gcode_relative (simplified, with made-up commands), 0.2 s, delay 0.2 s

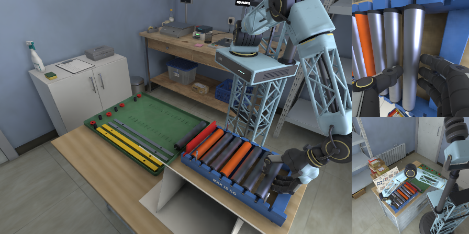R 333 618 63, 21 -41 -89, -41 79 -46, 33, tips 0 -28 175, 30 28 178, 0 28 178, -30 28 178. Base. Camera 860 930 715, -30 -74 -60, -93 38 0

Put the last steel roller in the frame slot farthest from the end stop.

G91 G1 X-2.2 Y5.1 Z10.5 A0.0 B0.0 C0.0 S36.0
